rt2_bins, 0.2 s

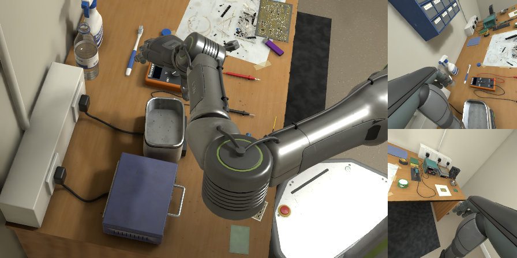R 687 -494 213, 0 0 -100, 100 0 0, 114, tips 18 -13 147, 25 124 148, 5 125 149, -15 125 145, -33 123 122. L 471 530 280, 0 0 -100, -100 0 0, 114, tips 18 13 147, 25 -124 148, 5 -124 149, -15 -125 145, -33 -123 122. Camera -138 1027 1391, 35 -36 -86, -57 -82 11

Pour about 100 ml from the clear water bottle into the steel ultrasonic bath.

0 128 128 115 128 128 128 0 128 128 128 128 128 128 128 128 128 128 128 128 128 128 128 128 128 115 128 128 128 0 128 128 128 128 128 128 128 128 128 128 128 128 128 128 128
